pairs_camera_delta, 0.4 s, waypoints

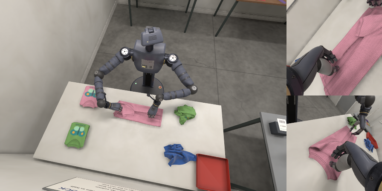R -252 125 1309, 3 42 91, 99 -12 3, 16, tips 15 32 124, 21 62 125, 4 62 125, -12 63 122, -28 65 110. L 70 175 1287, -2 44 90, 53 -76 38, 16, tips 15 -32 125, 21 -62 126, 4 -62 125, -13 -63 122, -27 -64 109. Base. Camera 1298, 1 -42 -91

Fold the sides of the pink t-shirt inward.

R: position x=+0 y=+2 z=+5 rotation rx=+0.1 ry=-10.8 rz=-22.7 grip=+1 thumb thumb_x=+0 thumb_y=+0 thumb_z=+0 index index_x=+0 index_y=+0 index_z=+0 middle middle_x=+0 middle_y=+0 middle_z=+0 ring ring_x=+0 ring_y=+0 ring_z=+0 little little_x=+0 little_y=+0 little_z=+0 | L: position x=+1 y=+2 z=+5 rotation rx=+0.1 ry=-6.1 rz=-14.4 grip=+1 thumb thumb_x=+0 thumb_y=+1 thumb_z=+0 index index_x=+0 index_y=+0 index_z=+0 ring ring_x=+0 ring_y=+0 ring_z=+0 little little_x=+0 little_y=+0 little_z=+0 | base forward=+0 left=+0 turn_left=+0.0
